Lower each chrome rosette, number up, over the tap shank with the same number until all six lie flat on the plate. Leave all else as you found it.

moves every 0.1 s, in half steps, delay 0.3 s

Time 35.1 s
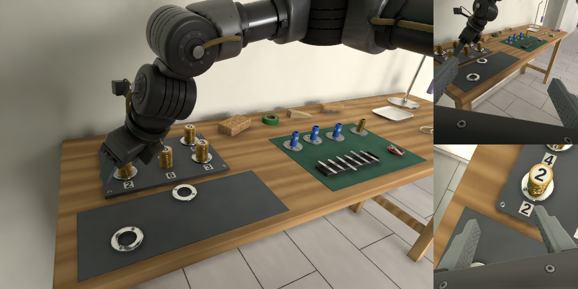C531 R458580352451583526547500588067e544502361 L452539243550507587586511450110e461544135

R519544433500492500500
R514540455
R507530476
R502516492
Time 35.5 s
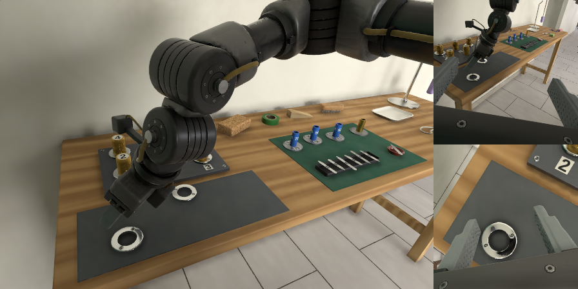C531 R464588334449583521537500593067e540505360 L452539243550507587586511450110e461544135

R502506498
hold
hold
R500510500
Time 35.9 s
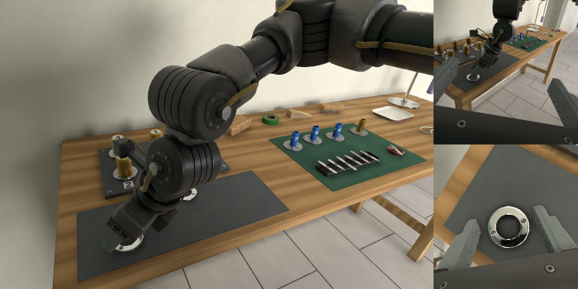C531 R465594329449583520537500593067e537509358 L452539243550507587586511450110e461544135

R500520500
R500518500
R500510500
hold
R500502500
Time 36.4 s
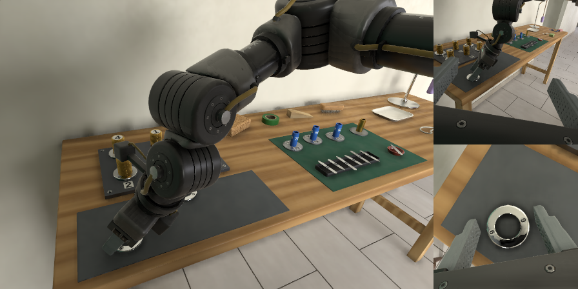C531 R465596329449583520537500593067e537511358 L452539243550507587586511450110e461544134

R500500500500500500478
hold
hold
hold
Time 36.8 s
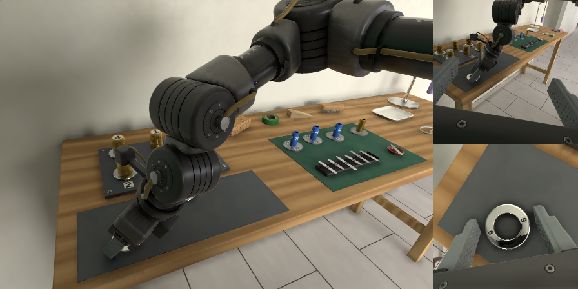C531 R465597329449583520537500593067e537512358 L452539243550507587586511450110e461544134

hold
hold
R501492512
R505480528
R509468555500504500500e537476524
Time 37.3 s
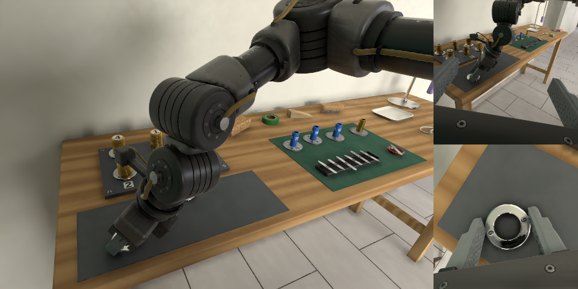C531 R465597329449583520537500593053e537512358 L452539243550507587586511450110e461544134

R512462579500508500500e549472529
R513458595500512500500e555476531
R515460599500514500500e553482529
R513460601500518500500e549476521
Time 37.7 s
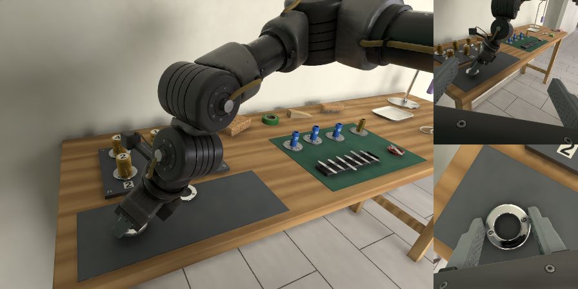C531 R466592337449583521538500592053e542509360 L451539243550507587586511450110e461544135

R515466601500518500500
R515466603500518500500
R515468603500516500500
R515480597502514500500
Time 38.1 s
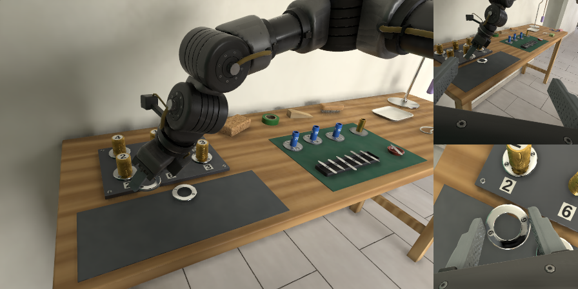C531 R470585358452584526548500588053e553504366 L452539243550507587586511450110e461545135

R514490585502510500500
R509506559
R504514532
R501512514
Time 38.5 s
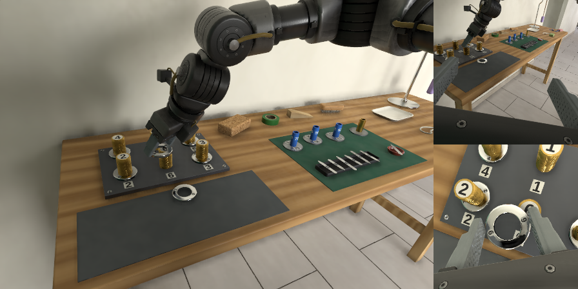C531 R473579379455584532557500582053e561503369 L452539243550507587586512450110e461545135

R500502504
hold
hold
hold
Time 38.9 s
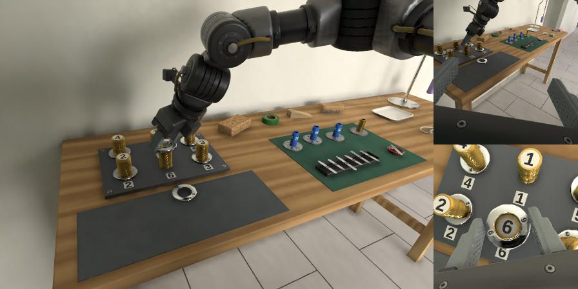C531 R473581385455583532558500581053e563505370 L452539243550507587586511450110e461545135

R500502500
R500504500
R500506498
R500508498
R500510500
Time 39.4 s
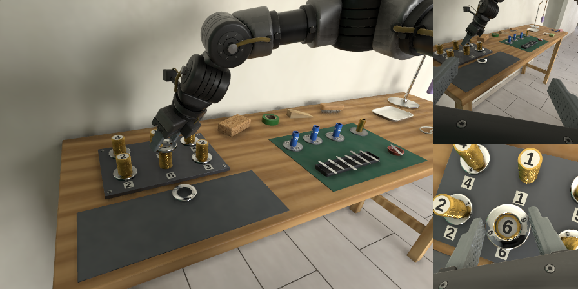C531 R473582385455583532558500581053e563505370 L452539243550507587586511450110e461545135

R500510500
hold
hold
hold
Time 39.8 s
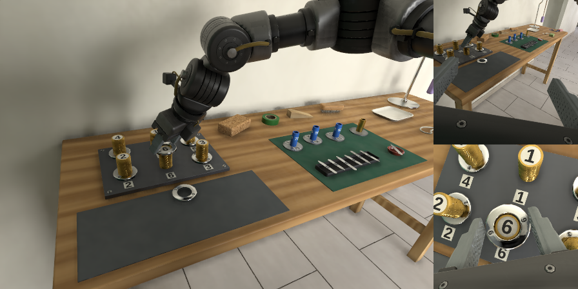C531 R473584385456583532558499581053e562506370 L452539243550507587586511450110e461545135

hold
R502518500
R502538500
R500548500
R500546500
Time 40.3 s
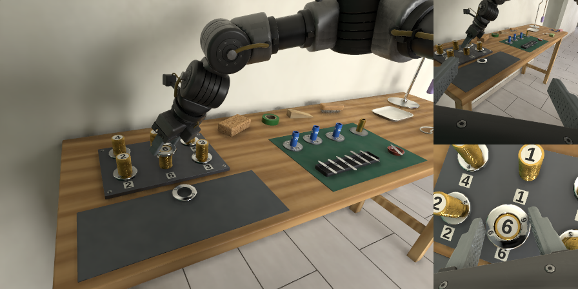C531 R473584385455583532558500581053e562506370 L452539243550507587586511450110e461545135

R500532500
R500516500500500502500
R500506498
hold
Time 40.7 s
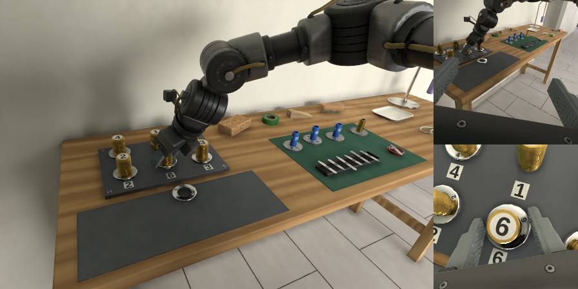C531 R473594385456584532558499581053e561511370 L451539243550507587586511450110e461545135

hold
R500500500
R500500500500500500513
hold
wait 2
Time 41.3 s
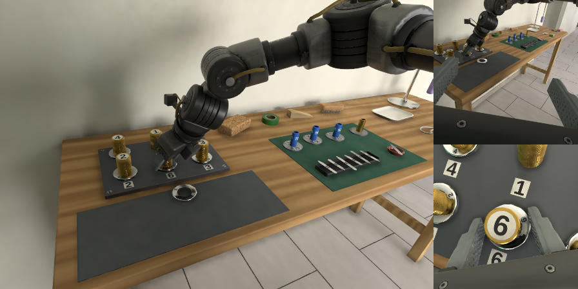C531 R473595385455583532558500581053e561512370 L452539243550507587586511450110e461545135

hold
hold
R506490494
R515478485
R528468467500502500500
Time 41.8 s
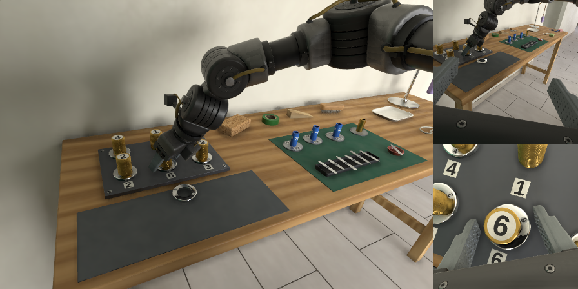C531 R473595385455583532558500581066e561512370 L452539243550507587586511450110e461545135

R541468448500504500500
R546478430500506498500
R544494424498506498500e504486498
R536510430
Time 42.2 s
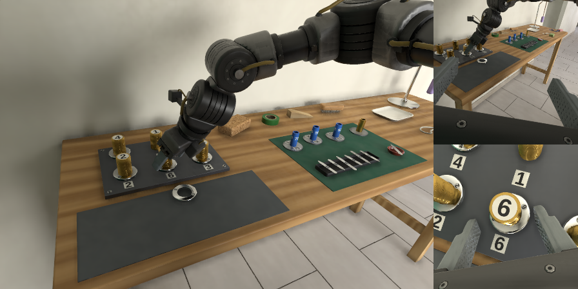C531 R478590380455583533559500581066e564510370 L452539243550507587586511450110e461545135

R529522443500504500500
R520526463
R511522481
R504514494
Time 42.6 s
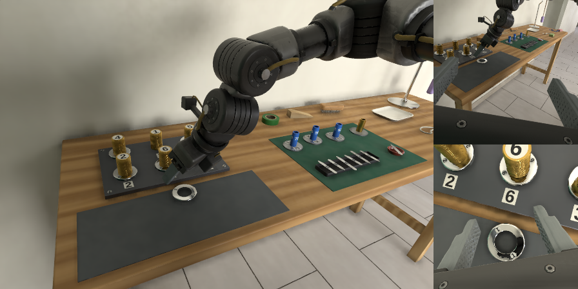C531 R486590366456583534562500579066e566508371 L452539243550507587586511450110e461545135

R500506498
hold
hold
R500508500
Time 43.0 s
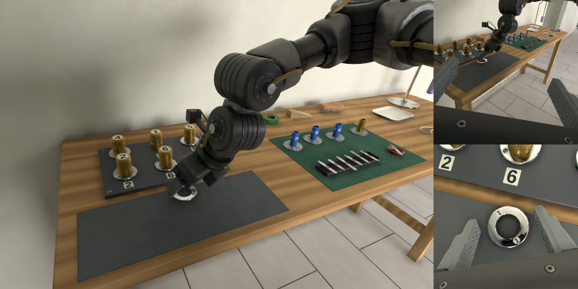C531 R488594362457583535563500578066e564510371 L452539243550507587586511450110e461545135

R500518500
R500518500
R500512500
hold
hold
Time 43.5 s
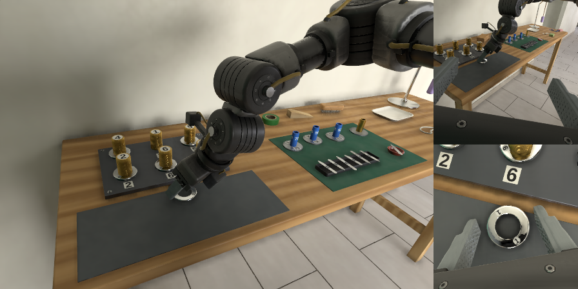C531 R488596362457583535562500578066e564511370 L452539243550507587586511450110e461545135

hold
R500500500500500500478
hold
hold
hold
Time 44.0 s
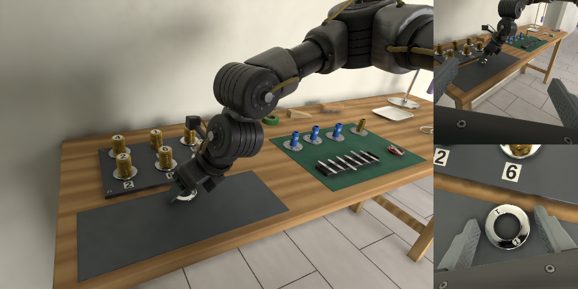C531 R488597362457583534562500578066e564512370 L452539243550507587586511450110e461545135

hold
hold
hold
hold
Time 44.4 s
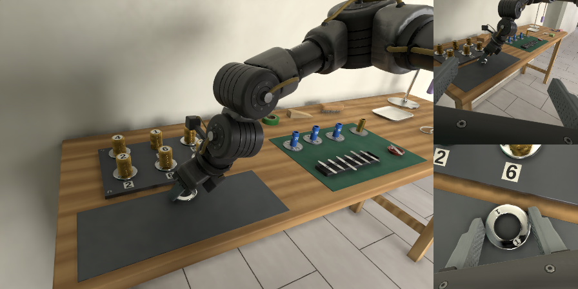C531 R488597362457583534562500578054e564512370 L452539243550507587586511450110e461545135

R498482502
R496460508
R487438525
R476428547500502500500
R462432568500504498500e498466498
R456446580500506498500e490468494
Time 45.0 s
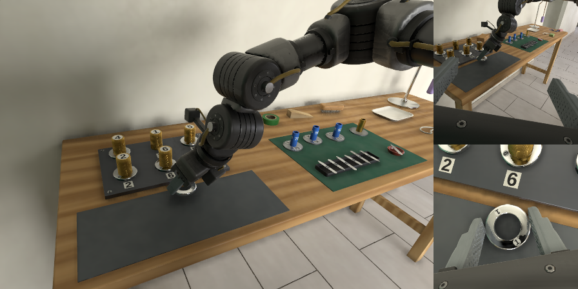C531 R487592363457583534562500578054e564510371 L452539243550507587586511450110e461545135

R451460588500506500500
R451472590500506502500
R449480596502506502500
R449492596502506500500
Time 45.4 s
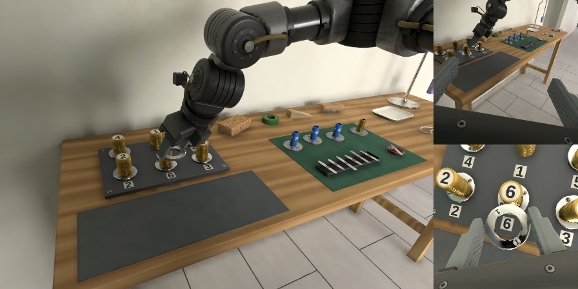C531 R479579378459584535565500576054e564503370 L452539243550507587586511450110e461545135

R452506586
R458518572
R473524549502502502500
R489524525
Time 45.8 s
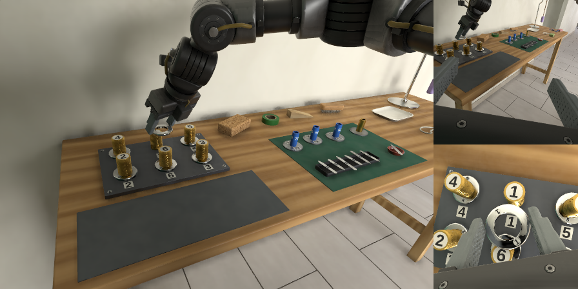C531 R469576398460584536568500574053e557503368 L452539243550507587586511450110e460545135

R497516510
hold
hold
hold
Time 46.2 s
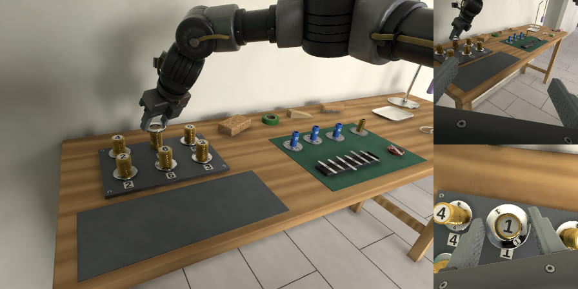C531 R464581407460584537568500573053e549507365 L451539243550507587586511450110e460545135

R500500500
R500504500
R500508498
R500508498
R500510500
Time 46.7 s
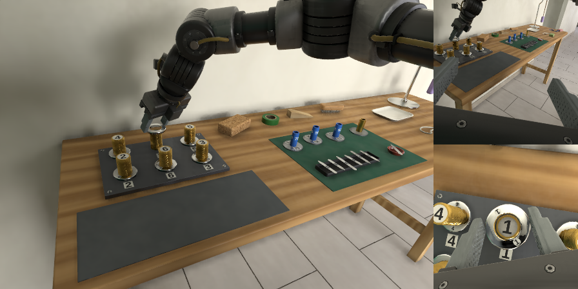C531 R464581407460583538568500573053e549507364 L452539243550507587586511450110e460545135

R500510500
R500508500
hold
hold
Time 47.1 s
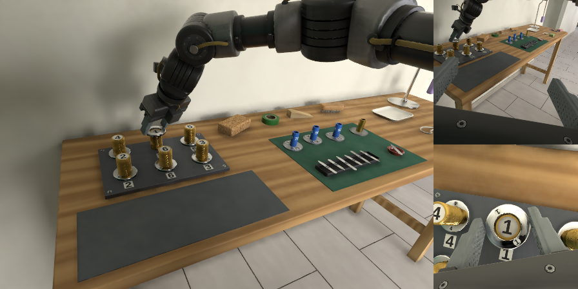C531 R464584407460583538568500573053e549508364 L452539243550507587586511450110e460545135

hold
R502518500 Le502492500
R502538500
R500548500
R500546500
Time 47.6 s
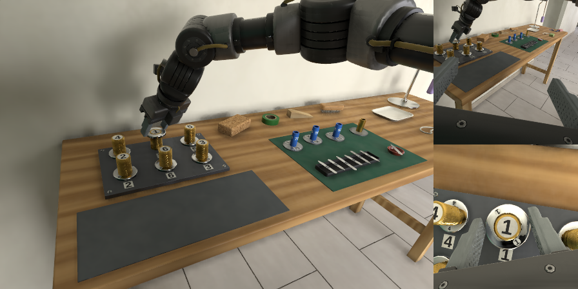C531 R464584407460584538568500573053e548509364 L452539243550507587586511450110e460545135

R500530498
R500518498
R500506500
hold
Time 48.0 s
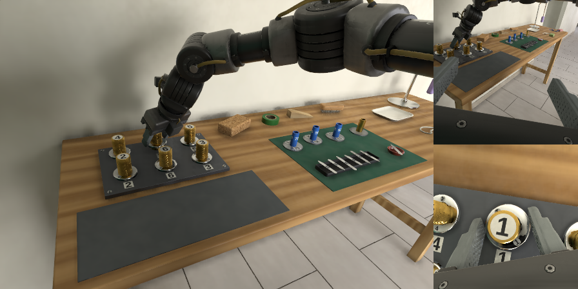C531 R464593407460584537568500573053e547513364 L451539243550507587586511450110e461544135

hold
R500502500500500500513
hold
hold
hold
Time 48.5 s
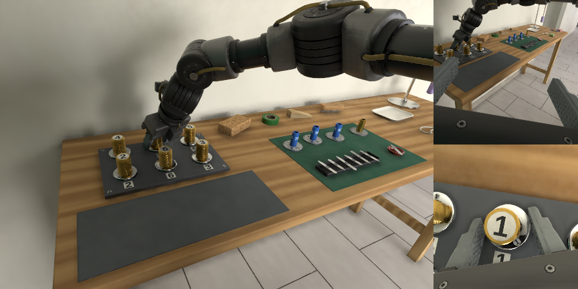C531 R464595407460583538568500573053e547515363 L452539243550507587586511450110e461544135

hold
hold
R504480496
R508458492
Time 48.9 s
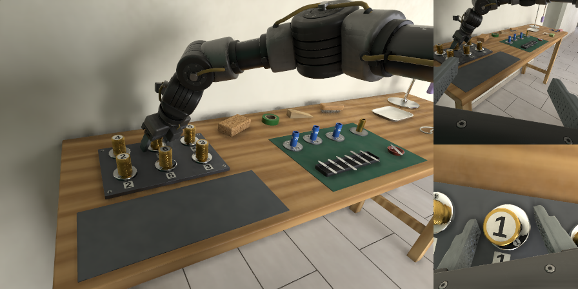C531 R464596407460583538568500573066e547515363 L452539243550507587586511450110e461544135

R519432483
R531414474
R540404464
R544406458
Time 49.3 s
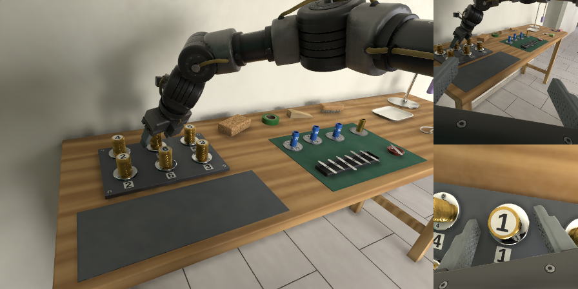C531 R465590405460583538568500573066e549512364 L451539243550507587586511450110e461544135

R544410458
R540420464e540456508
R529440473
R519462483
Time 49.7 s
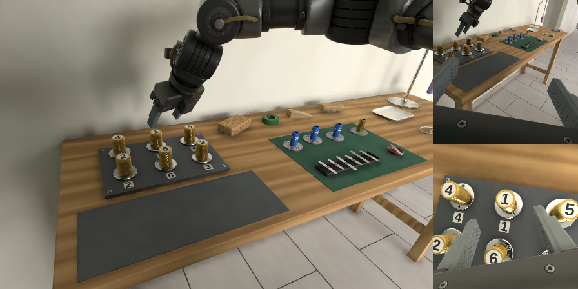C531 R473570398459583538568500573066e560502369 L452539243550507587586511450110e461544135

R510482491
hold
hold
hold
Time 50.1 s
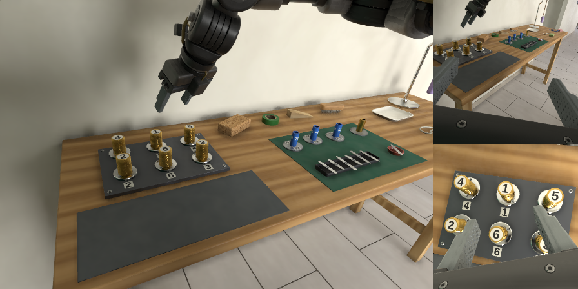C531 R479559393459583538568500573066e567495370 L452539243550507587586511450110e461544135

hold
hold
hold
hold
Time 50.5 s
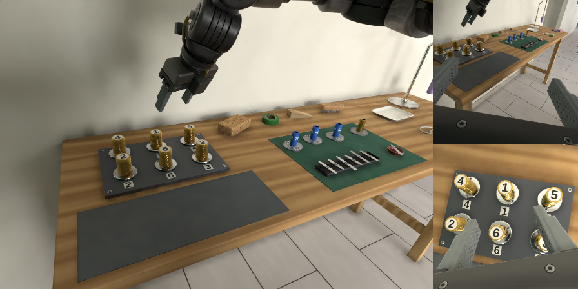C531 R479559393460583538568500573066e567495370 L452539243550507587586511450110e461544135

hold
hold
hold
hold
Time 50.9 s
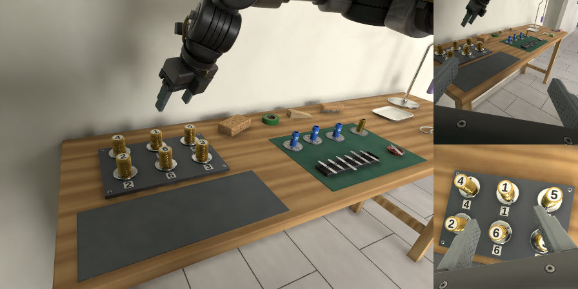C531 R479559393460583538568500573066e567495370 L452539243550507587586511450110e461544135

done
